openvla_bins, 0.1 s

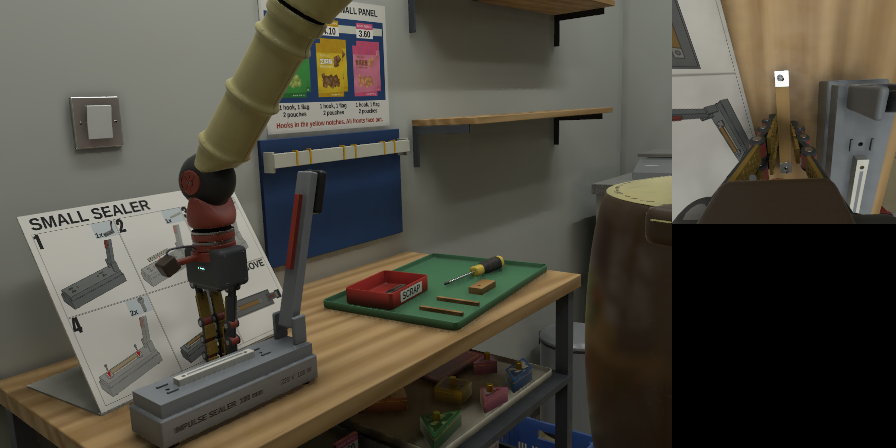R -168 208 959, 7 98 16, 73 6 -68, 19. Camera 380, -5 -98 -17

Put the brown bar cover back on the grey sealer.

128 128 128 128 128 128 19
